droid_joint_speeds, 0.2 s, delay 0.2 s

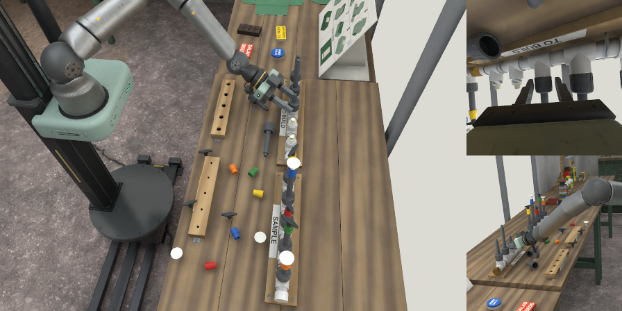R joints -57 71 -54 100 36 -15 -147, 723 96 83, 85 -33 -42, 36 93 0, 44. Torso joints 536. Camera 700 -746 959, -13 57 -81, 99 15 -5

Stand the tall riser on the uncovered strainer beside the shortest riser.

[-0.12, -0.16, 0.00, 0.22, -0.09, -0.07, 0.00, 0.60, 0.000]
